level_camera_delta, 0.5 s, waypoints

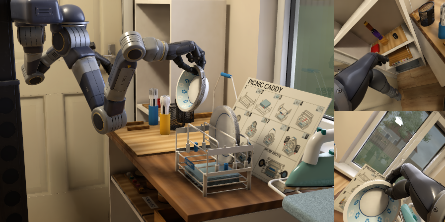R 95 201 1442, 60 74 29, 66 -67 33, 8, tips 15 34 125, 23 57 125, 6 58 125, -10 43 56, -22 42 50. L -296 353 2123, 0 100 0, -83 0 -55, 96, tips 15 12 123, 21 -106 124, 4 -106 125, -13 -107 122, -28 -104 102. Base. Camera 530, 0 23 97, 100 0 0

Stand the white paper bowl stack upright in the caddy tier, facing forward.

R525497398512511472492t502519493i499492497m499493497r500500500l501499500 L500500500500500500500
